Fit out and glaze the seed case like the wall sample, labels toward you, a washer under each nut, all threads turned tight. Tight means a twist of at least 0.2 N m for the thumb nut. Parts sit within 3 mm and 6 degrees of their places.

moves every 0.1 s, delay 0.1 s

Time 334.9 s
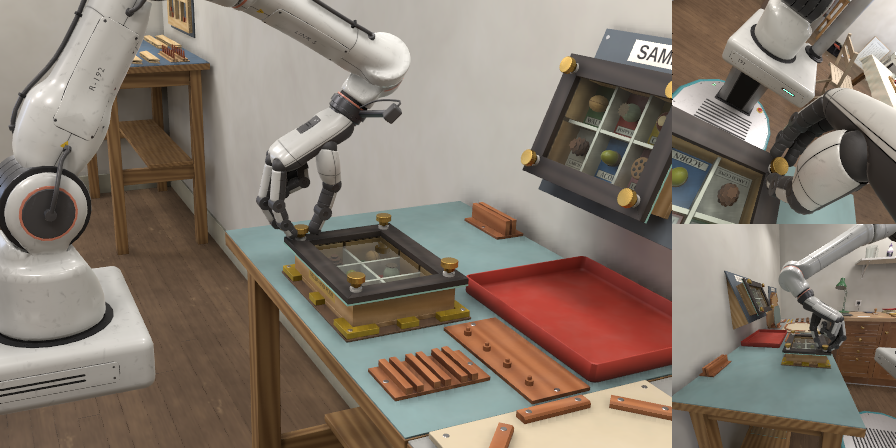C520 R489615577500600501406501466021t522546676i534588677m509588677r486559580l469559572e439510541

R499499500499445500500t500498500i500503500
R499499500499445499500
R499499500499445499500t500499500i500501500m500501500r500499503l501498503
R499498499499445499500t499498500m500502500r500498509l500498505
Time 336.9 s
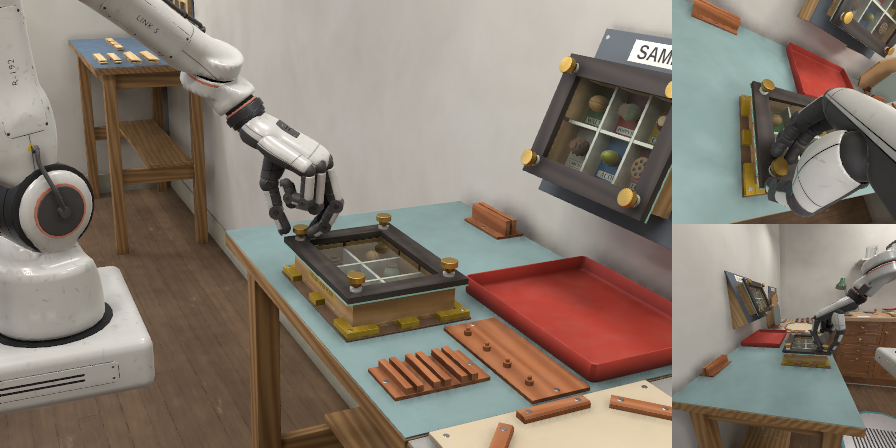C520 R488615577500600501599500485026t521542676i534589677m509590677r486557594l470556584e394499510

R500499500500505500500t500504500i500497500m500496500
R500499499500511500500t500504500i500497500m500496500
R500500500500527500500t500503499i499498500m500499500r500500499
R500500501500542500500t501511496i499495498m500496497r500501496l501501497
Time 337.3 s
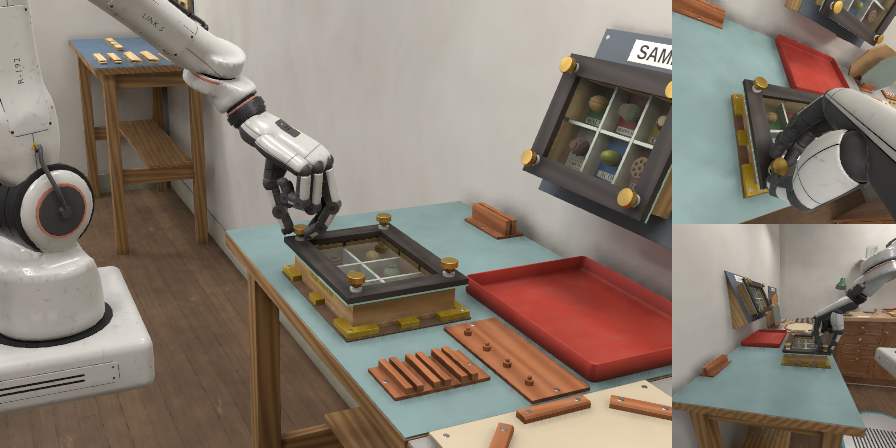C520 R488615577500600501595500470019t521546677i534586678m509587678r486557594l470556584e397499512

R500501501500550500500t503519494i498491497m499492496r500500496l501501496
R501501501499553501500t503519494i498490497m499491496r500500496
R501500501499554501500t503519494i498490497m499490497r500500496l501501497
R501500500500554501500i498489496r500500496l501501497
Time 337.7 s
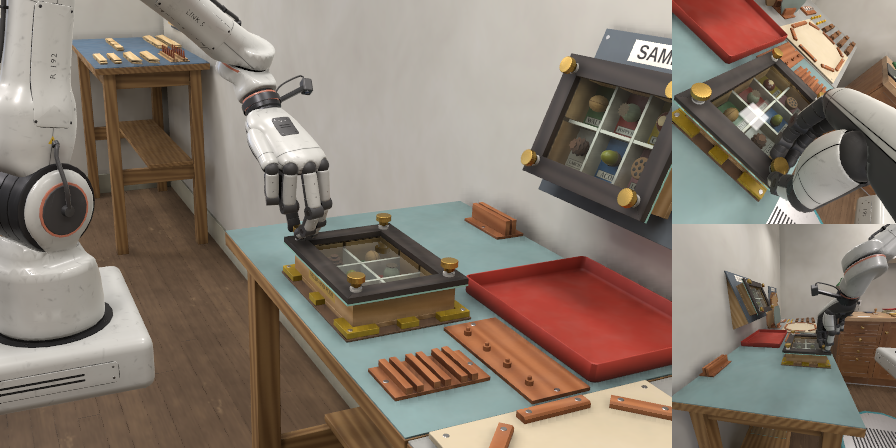C520 R488615578501600501548500412016t521549676i533586678m508587677r486557589l470557580e411499530

R501500500500553501500r499500496l500501497
R501501500500553502500t502518494m500491496r499501496l500500497
R501500499500554502500r500501496l500501497
R501500499501553501500
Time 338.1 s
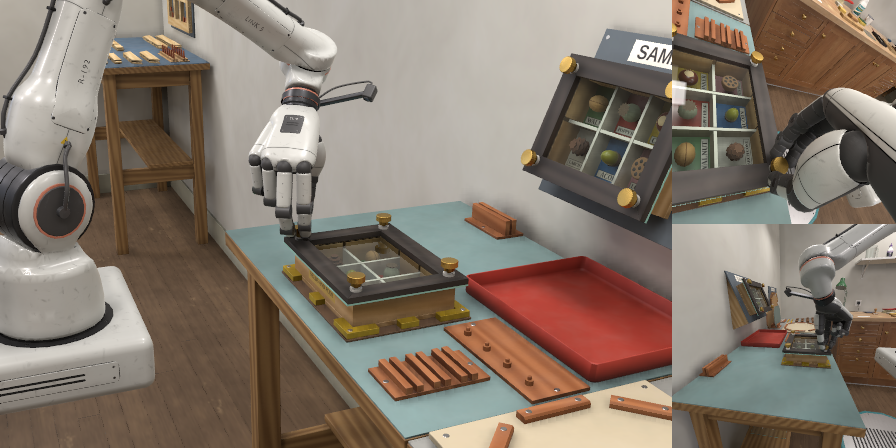C520 R489615578501600500468500405016t522549675i534586678m508586677r486557584l470558576e426506544

R501500498501553501500r500501497l500501497
R500500498501553501500
R500500498501553500500i498488497r499502498
R500500498501550500500
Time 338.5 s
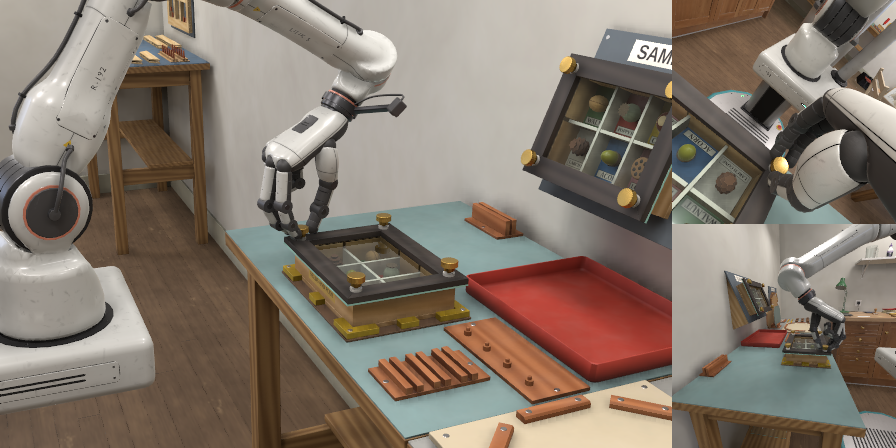C520 R489615577500600499409500458015t522549675i534586678m508585677r486558581l469559573e438510544

R499500498502533500500
R499500499502511500500i498488496m500492497r500502499
hold
hold
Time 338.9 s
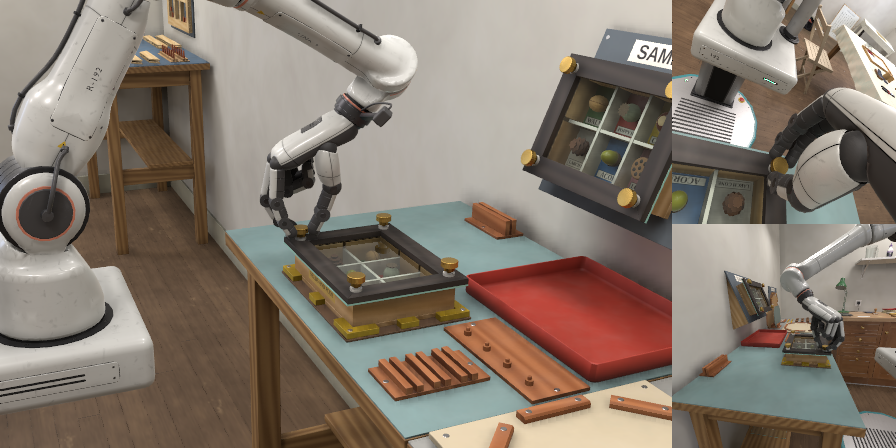C520 R489615577500600500400500497015t521549676i534585678m508585677r486560580l469559573e439509538

R499500499501498500500t501515496i498491497m500494498
R499500499501497500500t500506499i499497499m500498499
R499500499500494500500t500499500i500501500m500501500r500499500
R500500500500488500500i500501500
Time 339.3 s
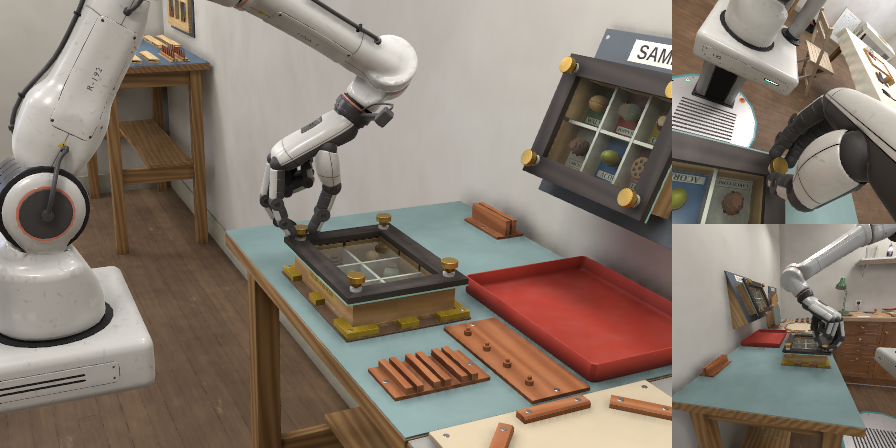C520 R489615577500600501400500494017t522548676i534586678m508586677r486561580l469559573e439509538

R499500500500472499500t500499500i500502500m500502500
R499500500500455499500t500498500i500502500m500503500
R499499501500447499500t500495500i500505500m500505500r500500501l500499501
R499499501499446500500t500494500i499505500r500498506l500500504
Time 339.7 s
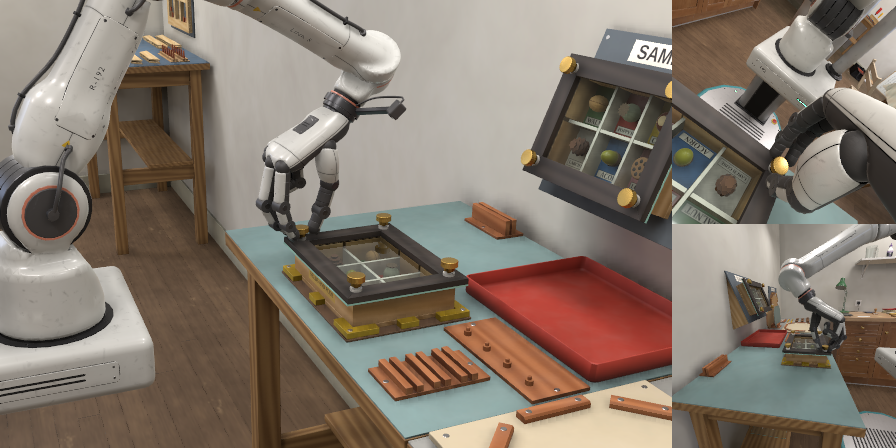C520 R489615577500600502416501446022t522546676i535589678m508589677r486560580l469559573e438510543

R499498500499446500500r500499505l500498505
R498499500499446499500i499501500r500498510l502496505
R498498499499445499500m501501501l501498506
R498498499499447499500r500499506l501499506
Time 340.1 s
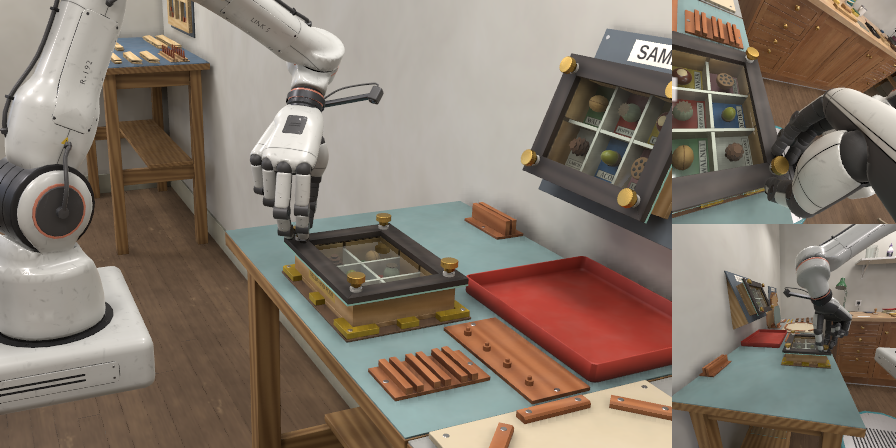C520 R488615578499600501482501402031t522540676i534593678m508592677r486557589l470555579e428506544

R499498499500446499500r500500503
R499498498500447499500
R498498498500446499500r500500501l500500501
R498498498500446499500l500500501
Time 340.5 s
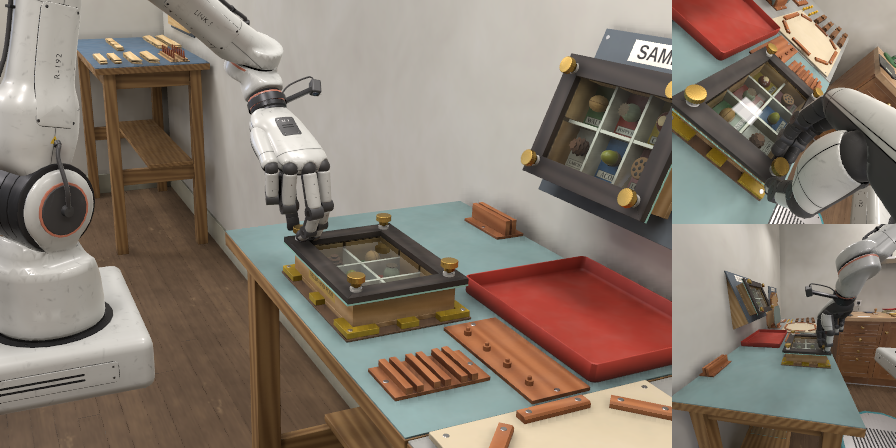C520 R488615578499600500560501420032t522540676i533593678m509593678r486557593l470555584e413500532

R499498498501449499500
R499499498501452499500
R499499498501468499500
R500498498501488499500
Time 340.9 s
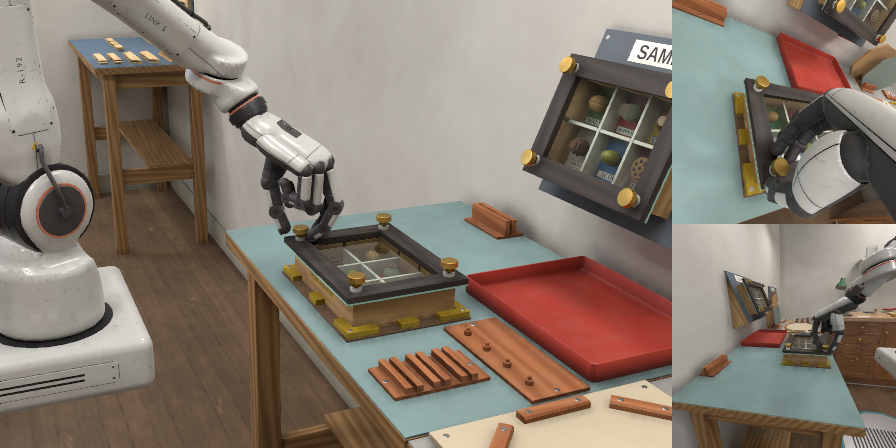C520 R488615577499600499598501482032t522540676i533593678m509593678r486557593l470555584e397499513

R500498500501498499500
R500499500
Ri500498500m500497500
R500500499500501500500t500503501i500495500m500494500
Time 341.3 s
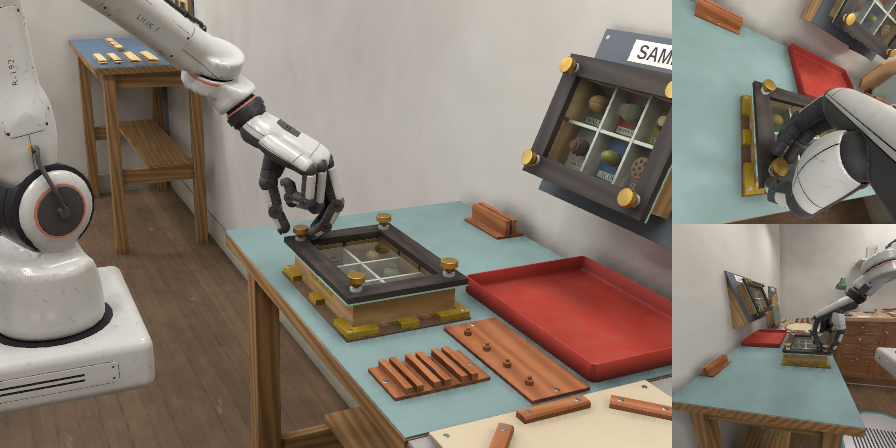C520 R488614577500600500599500487032t522540676i533593678m509593678r486557593l470555584e394499510

R500501499500502500500i500495500
R500501500500502500500t500504501i500495500m500494500
R500500500500503500500t500506500i500496500m500499500
R500499499500505500500t500503499i500499500m500498499
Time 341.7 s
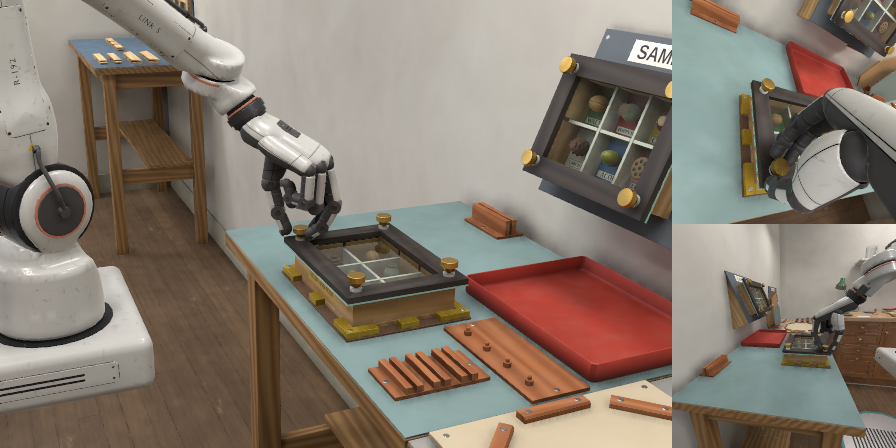C520 R488615577500600500599500484022t522544677i534587678m509587679r486557593l470555584e395499511

R499499499500508500500t500507497i499497498m499495497r499500498l501500498
R500500500500523500500t500509497i499495498m499494497r500500496l501501496
R500500501500540500500t501511497i499493498m499493498r500500496
R500500501500550500500t502517495i499491497m500491497r500500496l501501496
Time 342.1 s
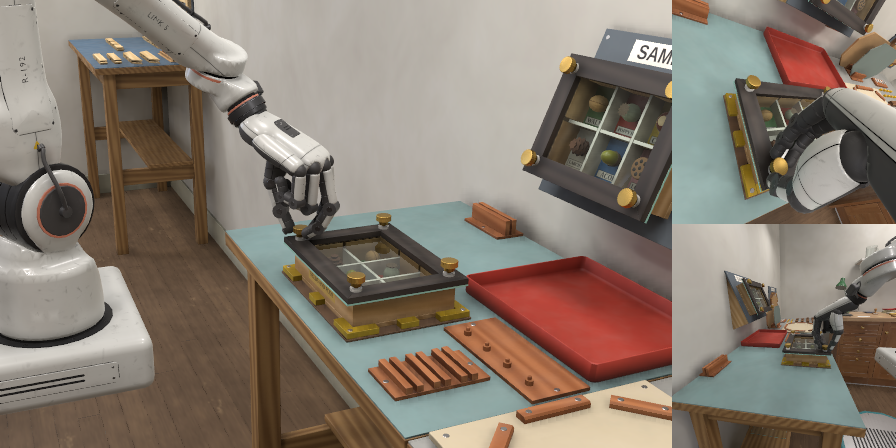C520 R488615577500600501591500459017t521547676i533586678m509586677r486557591l470556582e399498514

R501500501500553500500t503518494i498490497m500490496r500500496l501501497
R501501501499553501500r500500496l501501497
R501501501499553502500t502519494i498489497m499489496r500501496l500501497
R501501501500554501500r500501496l500501497
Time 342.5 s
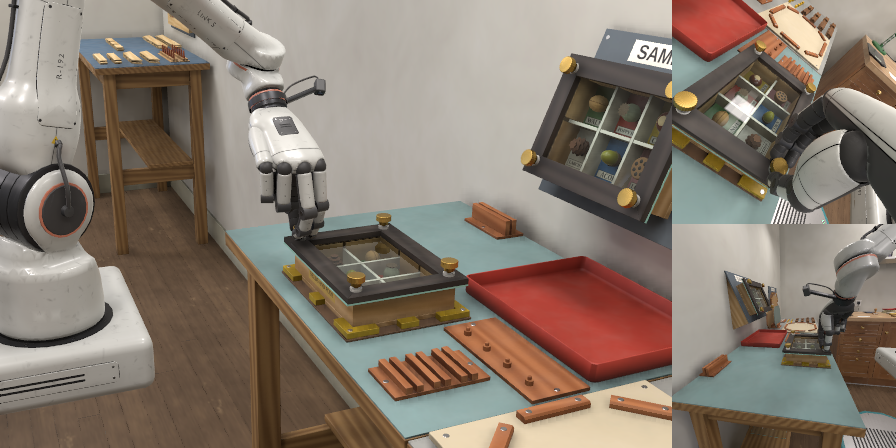C520 R488615577501600501533500406016t522549675i533586678m509585678r486557586l470557578e414500533

R501501500500553501500r499501496l500501497
R501501500501553501500
R501501499501553501500r499501497l500501497
R501501499501554501500
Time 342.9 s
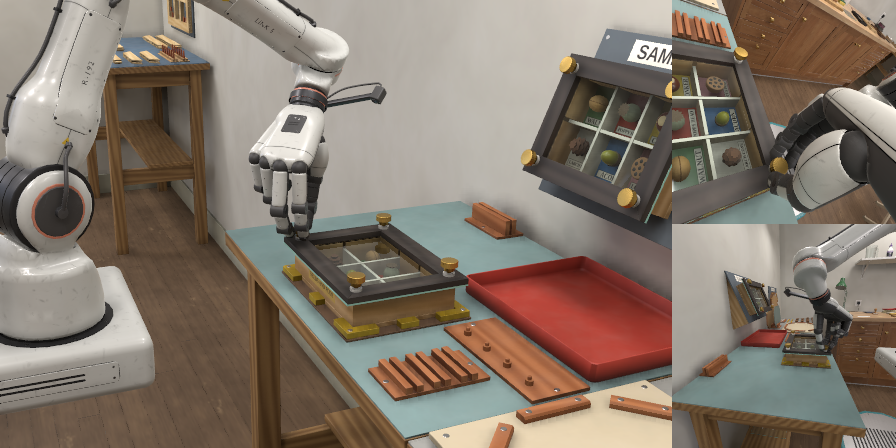C520 R489615577501600500454500411015t521549676i534586678m508585678r486558582l469558574e429507545

R501501499501553501500
R501501498502553501500t502517495m500490496r500502499l500500499
R500501498502553500500
R500501498502537500500
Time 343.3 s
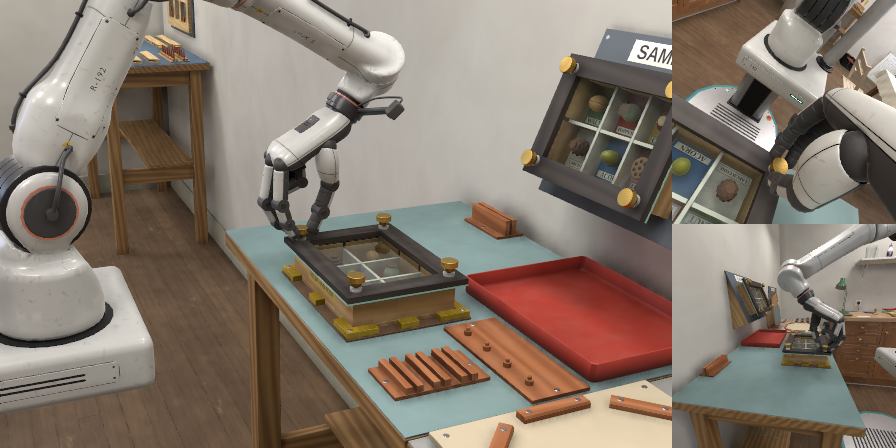C520 R489615577500600499404500473015t521549676i534586678m508585678r486559580l469559572e439510542

R500501499502515500500
Rt502516495i498491497m500492497r499501500
hold
R500501499501500500500t501514496i498492497m500493497
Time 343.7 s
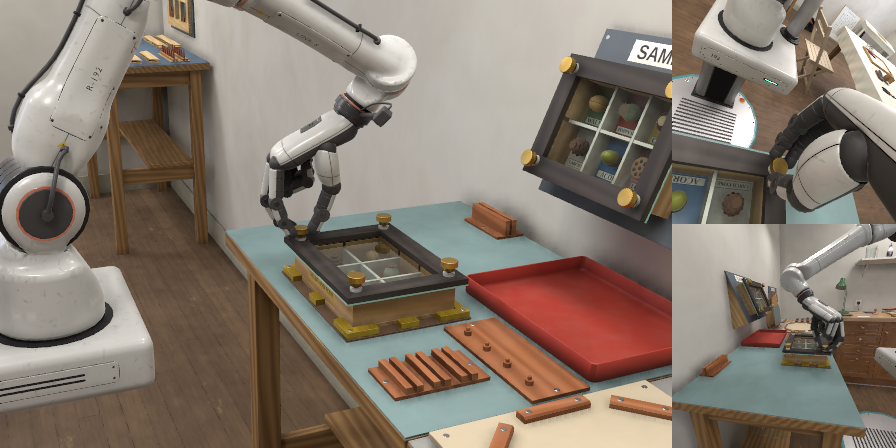C520 R489615577500600500400500496016t522548676i534585678m508584678r486560579l469559572e439509538

R500501499501499500500t501506499i499496499m500497499
R501500499t500499500i501500500m500500499r501500500
R501500499500496500500i500501500m500501500
R500501499500492500500t500498500i500501500m500501500
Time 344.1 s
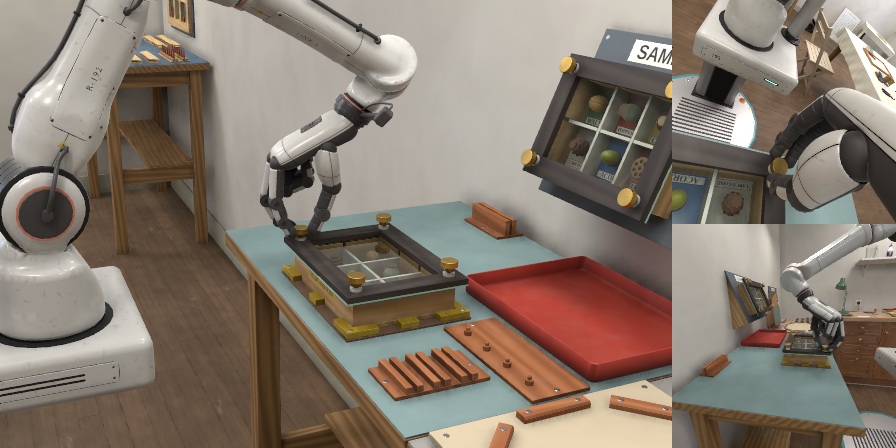C520 R489615577500600500400500495018t522547676i534587678m508586678r486561580l469559572e439509538

R500500500500477499500t500498500i499502500m500502500
R500500500501459499500t500496500i500504500m500504500
R499499501500449500500t500495500i500506499m500507499r499499502l501498505
R499499501499447500500m500507500r500497509l500498504
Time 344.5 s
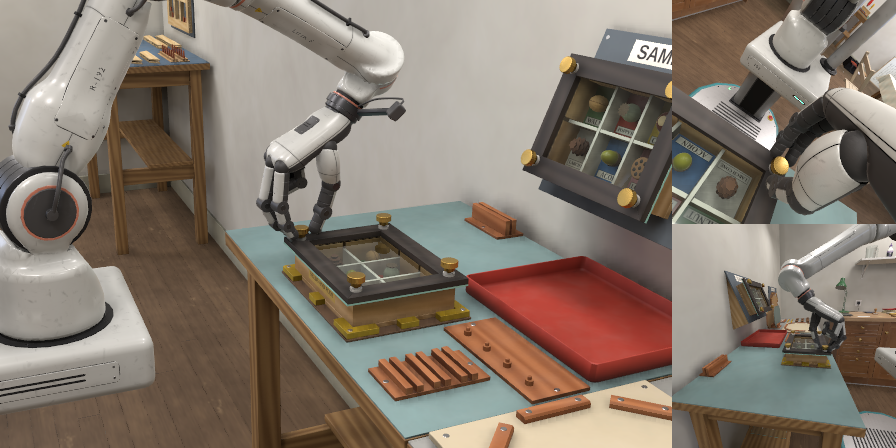C520 R489615577500600502412501452025t521544676i534590678m508589678r486561580l469559572e439510542

R498499501499446499500i500502500m501503500r500498506l501497508
R498499500499446499500r500499504l501499504
R498498500499445499500r500500503
R498498499500446499500m500499500l501500502
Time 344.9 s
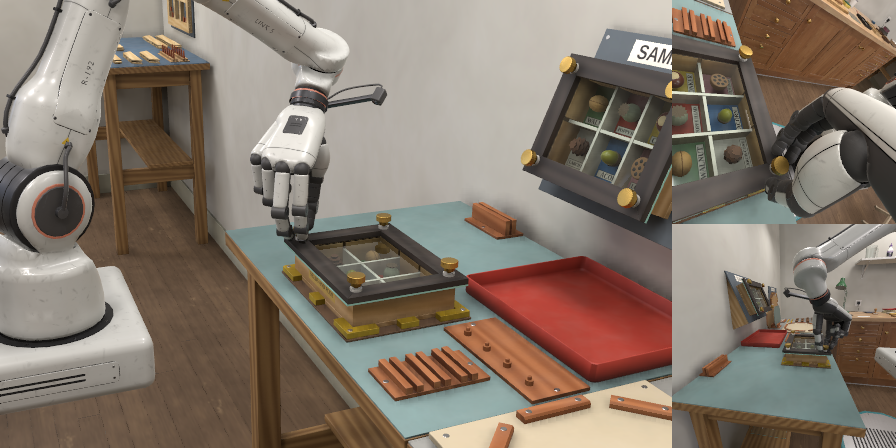C520 R489615578500600501476501403031t521541676i534593678m509594678r486558587l469556579e429507544

R498498499500446500500r500500503
R498498498499447499500r500500503l500500502
R498498498500447499500r500500503l500500503
R498498498501446499500r500500503
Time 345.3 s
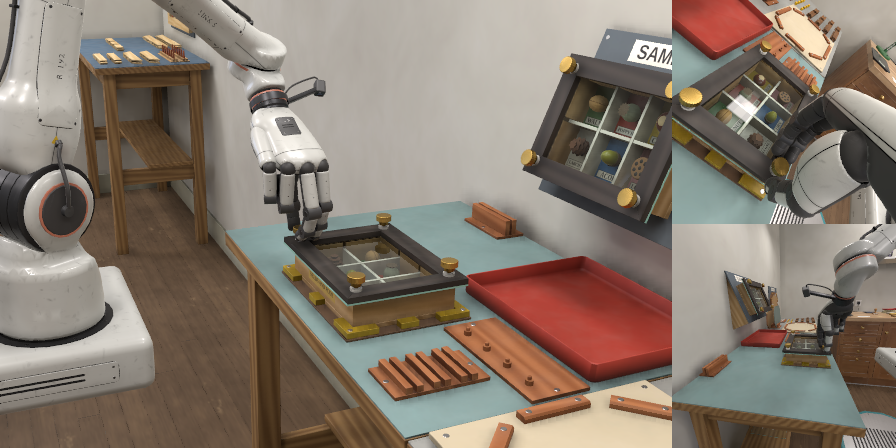C520 R488615578499600500555501417031t521541676i534593678m509593678r486558591l470556581e414500533

R499498498501448499500r500499502
R499499498501449499500l501500501
R499499498501462499500
R499498498501483499500
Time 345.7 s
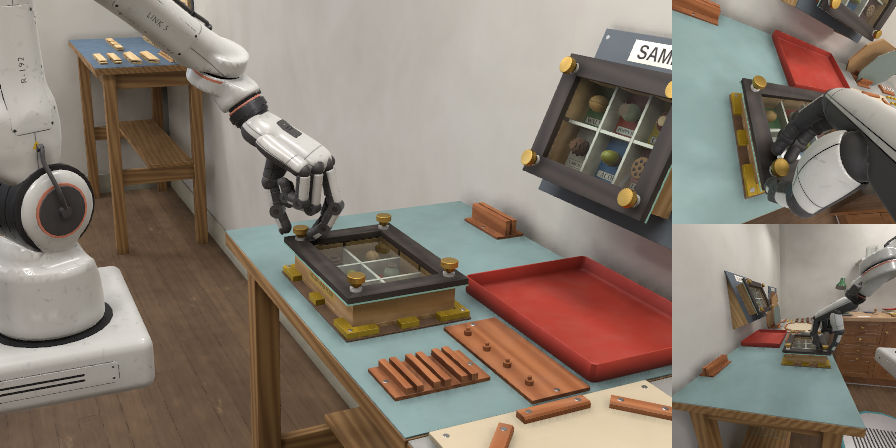C520 R488615577499600500598501478031t521541676i534593678m509593678r486557593l470556584e398498514

hold
hold
hold
R500501499500501499500t500503500i500495500m500495500
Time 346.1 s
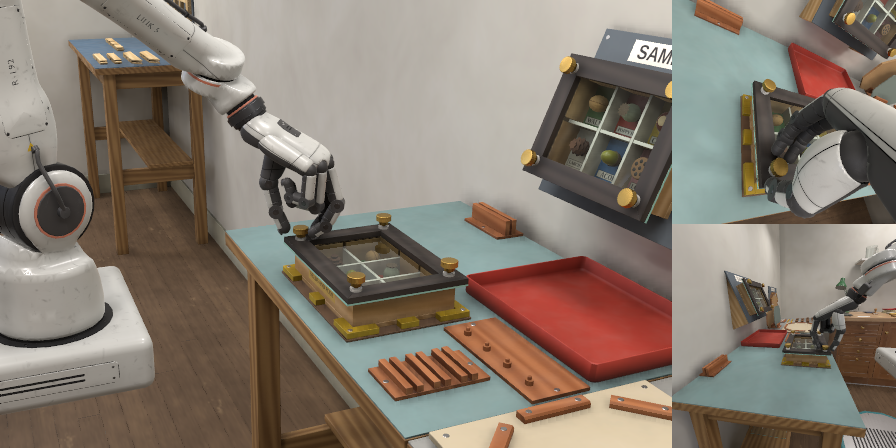C520 R488615577500600501599500487031t521541676i534593678m509593678r486557593l470556584e394499510

R500501499500502500500
R500501500500503500500i500495500m500495500
R500500500500503500500t500503500i500495500m500496500
R499500499500505500500m500499500
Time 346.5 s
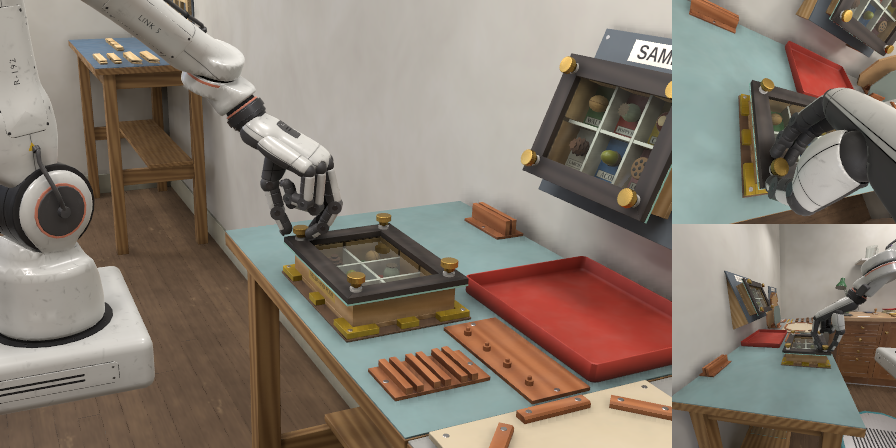C520 R488615577500600500599500484023t521544676i534588678m509588678r486557593l470556584e395499511

R500499499500511500500t500503501m500500499
R500500500500527500500t500503501i499500500m500500499
R500500501500542500500t500502499i499497499m500497499
R500501501500550501500t501510496i499493497m499493498r499501497l500500498
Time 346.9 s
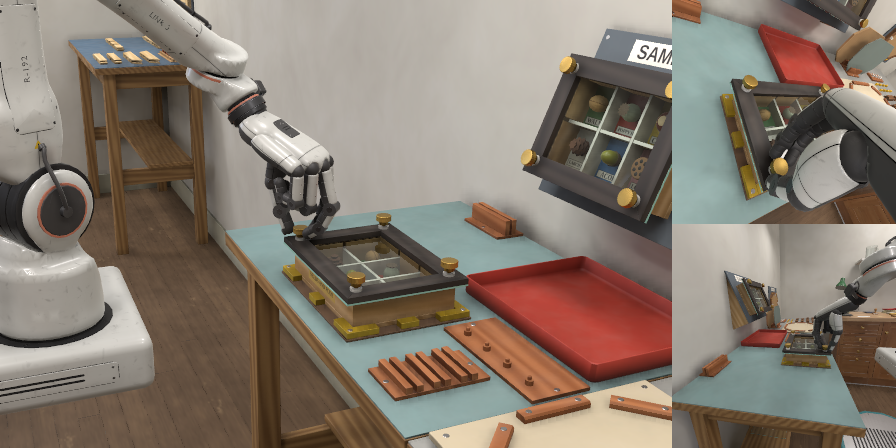C520 R488615577501600501589500455020t521546677i534587679m509588677r486557593l470556584e399498515

R501501501499554501500t502517493i498488496m499489496r500500496l500500496
R501501501499553501500t502519494m499489496r500500496l501500496
R501500500500552501500i498489497r500500496l501501496
R501500500500554501500r500500496l501501496
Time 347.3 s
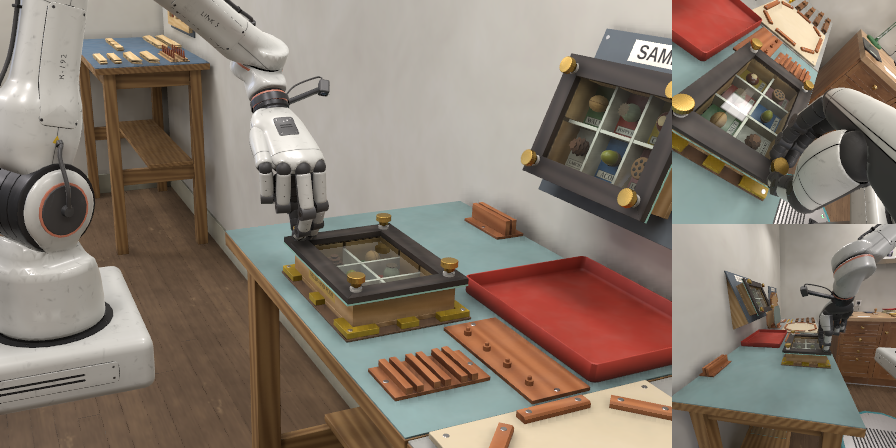C520 R488615577501600501529500404016t521548675i534585678m508586677r486557589l470556580e415501534

R501500500500553502500r500501496
R501501500501554502500m500490496r500501496l500501497
R501501499501553501500r499501496l500501497
R501500499501553501500
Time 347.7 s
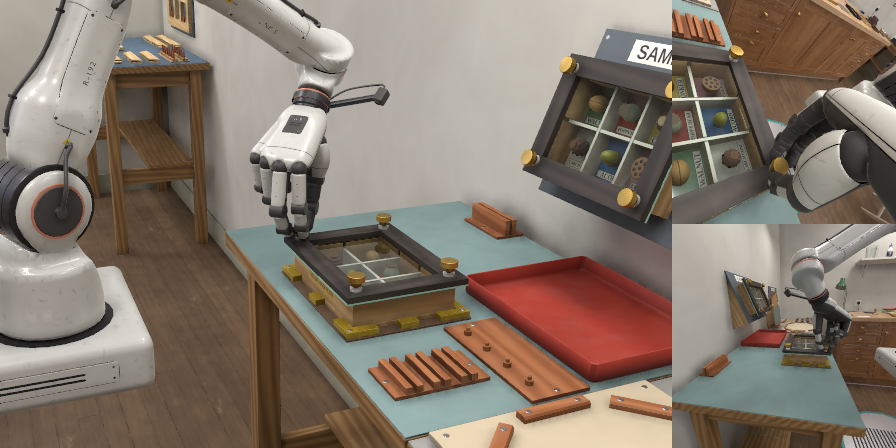C520 R489615577501600500450500413016t522549675i534585678m509586677r486558584l470557576e430507545

R501501499501553501500r499501497l500501497
R501501498501553500500
R500500498502551500500
R500500498502533500500t501517495r500502499l500501499
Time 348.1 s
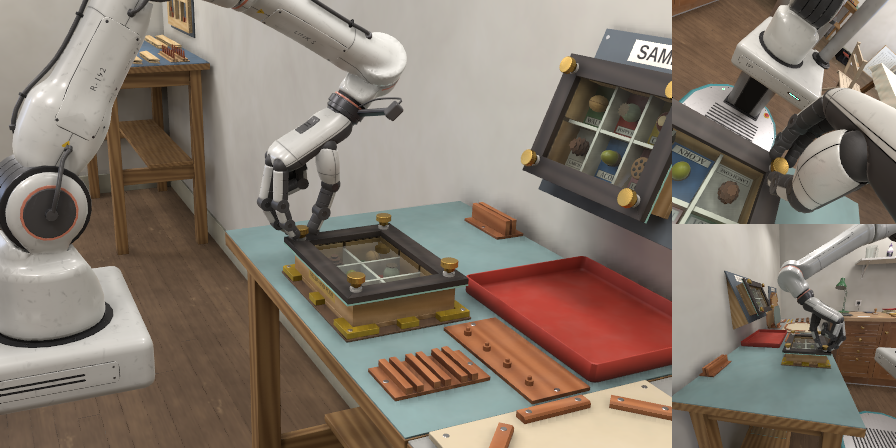C520 R489615577500600498403500477016t522549675i534585678m509586677r486558581l469559573e439510542

hold
hold
Rr500502499
Rt501514496i498491497m500492497r500501499
R500500500501499500500t500505499i499497499m500497499
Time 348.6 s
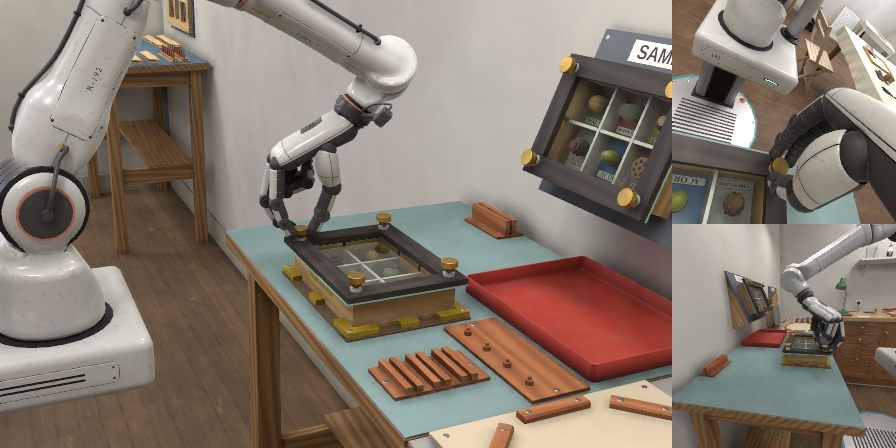C520 R489615577500600500400500496016t522548676i534585678m509586677r486561580l469560572e439509538

R500500500501498500500t500499500i500501500m500501500r500499500
R501500500501495500500t500499500i500501500m500501500
R500500500500490500500t500498500i500502500m500502500
R500500500500474499500t500498500i500502500m500502500
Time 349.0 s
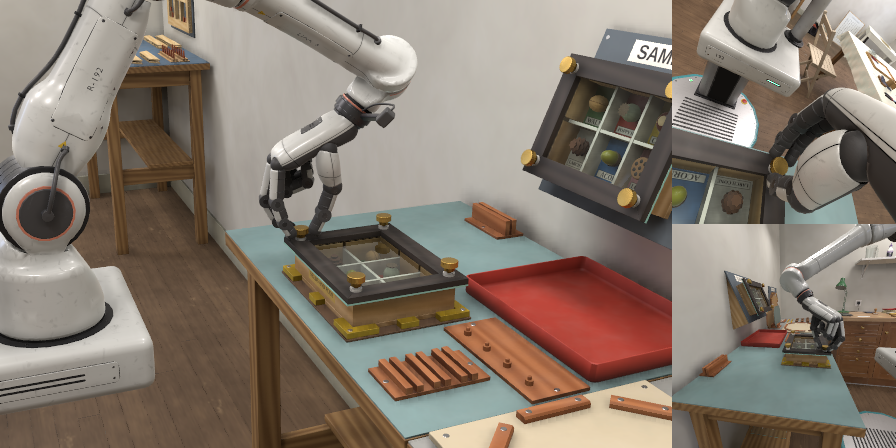C520 R489615577499600501400499491019t522546676i534587678m509587678r486560580l469560572e440509539

R500500501500456499500t500495500i500505500m500505500r500499502l500499501
R499499501500448500500i499506499m500505500r500500505l501498505
R498499501500446500500m500503500r500499505l500498504
R498499500499446499500t500498501i499502500r500498510l501498508
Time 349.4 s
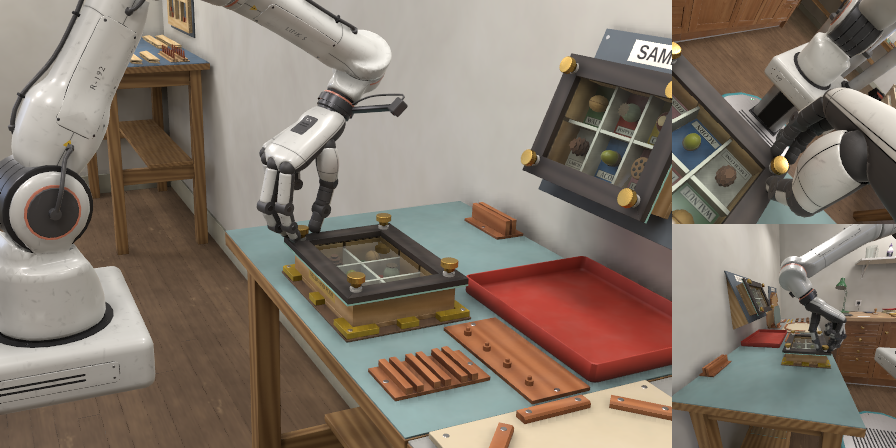C520 R489615577500600502426501432030t521542676i534592678m509593678r486559583l469558575e437510544

R498499500499445499500l500499505
R498498499499445499500r500499507l500501504
R498498499499446499500i500499500l500500502
R498498499500447499500l501500502
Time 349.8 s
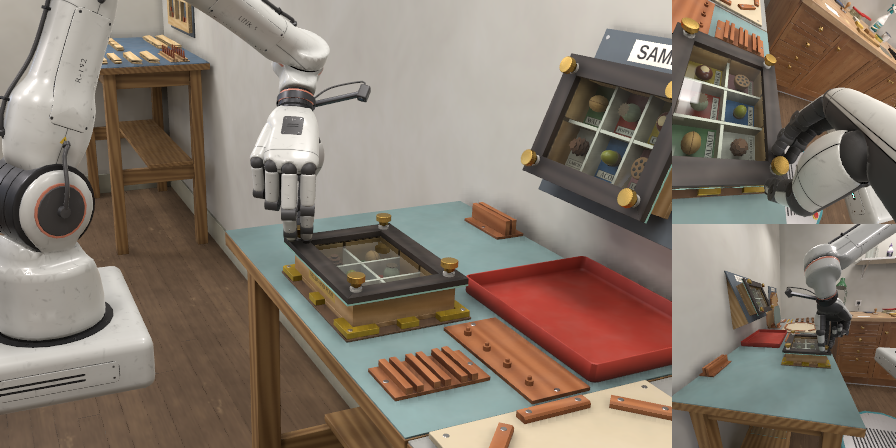C520 R488615578500600501500501400032t521540677i533593678m509593678r486557592l469557581e424505543

R499498498500446499500r500500501
R499498497500446499500l501499502
R499498498500446499500
R499498498500448499500
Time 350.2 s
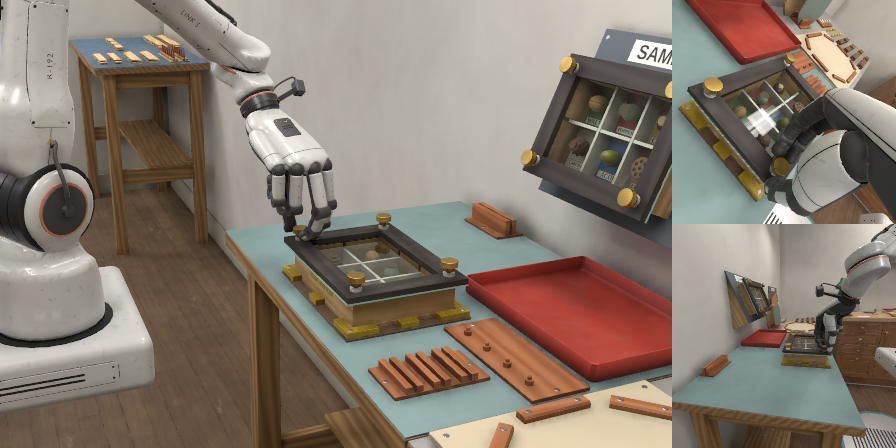C520 R488615577499600500573501432031t521540677i533593678m509593678r486557594l470556584e409499527

R498499498501451499500
R498499498501467499500
R499498498501485499500
hold
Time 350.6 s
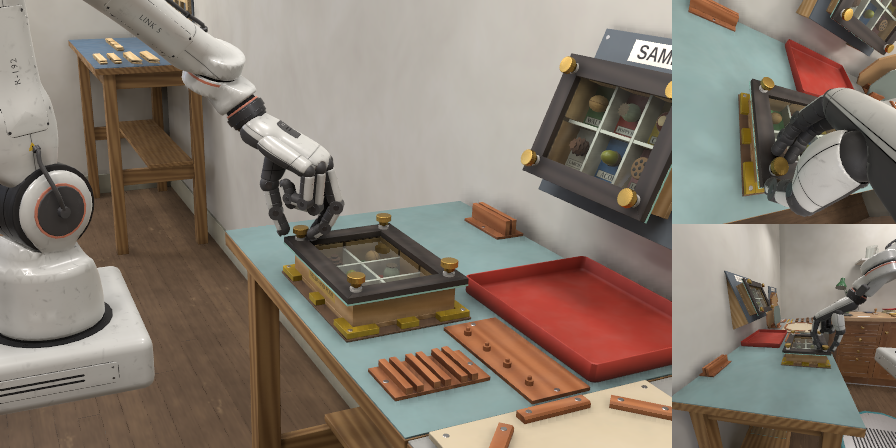C520 R488615577500600500599500486031t521540677i533593678m509593678r486557594l470556584e395499511

hold
R500500499500501499500t500502500i500499500m500499500
R501501500500502500500t500506500i500495500m500495500
R501501500500503500500
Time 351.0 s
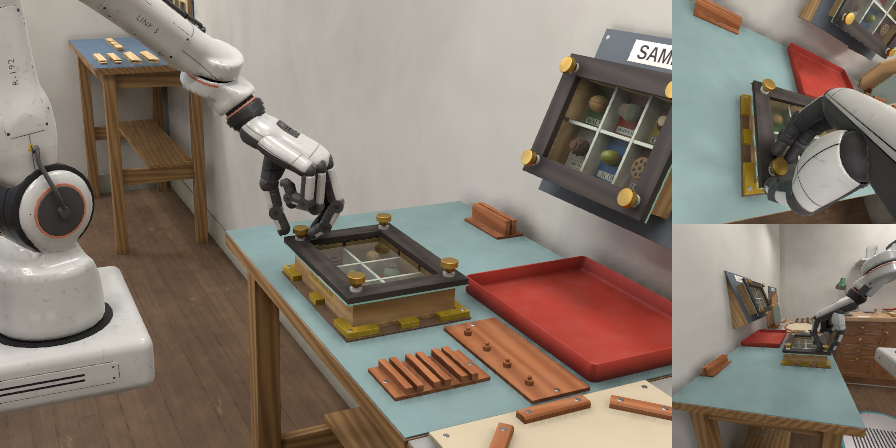C520 R488615577500600500599500486030t521541677i533592678m509592678r486557594l470556584e394499510

R500500499500503500500t500506500i500495500m500495500
R499499499500505500500t500501500i500499500m501500500
R500500500500511500500t500507498i500497499m500498499r500500499l500500499
R501500500500527500500t501515495i499493498m500494497r500500496l500500497
